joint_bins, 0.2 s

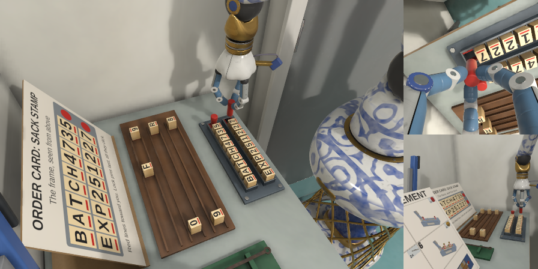R joints -1 22 -50 127 26 41 -99, 318 -243 94, 0 -1 -100, 84 54 0, 13, tips 0 -13 146, 13 8 146, -13 8 146. Torso joints 550. Base. Camera 627 233 568, -29 -62 -73, -91 42 1

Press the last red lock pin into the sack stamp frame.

131 129 130 130 131 123 125 1 128 128 128 128 128 128 128 128 128 128 128 128 128
